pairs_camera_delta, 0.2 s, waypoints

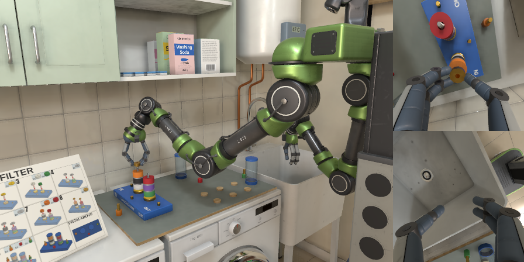R 476 145 1481, 3 98 21, 14 20 -97, 52, tips 0 -35 145, 12 34 147, -12 34 146. L -250 128 1217, 3 98 20, -97 7 -21, 19, tips 0 18 146, 12 -21 146, -12 -15 146. Base. Camera 546, -3 -98 -21

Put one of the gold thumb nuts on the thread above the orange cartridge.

R: position x=+0 y=+0 z=+0 grip=+1 thumb thumb_x=+0 thumb_y=+0 thumb_z=+0 index index_x=+0 index_y=+1 index_z=+0 middle middle_x=+0 middle_y=+0 middle_z=+0 | L: position x=-1 y=+2 z=+3 rotation rx=-0.5 ry=+0.1 rz=-0.5 grip=-15 thumb thumb_x=+0 thumb_y=-10 thumb_z=-3 index index_x=+0 index_y=+11 index_z=-3 middle middle_x=+0 middle_y=+6 middle_z=-2 | base forward=+0 left=+0 turn_left=+0.0
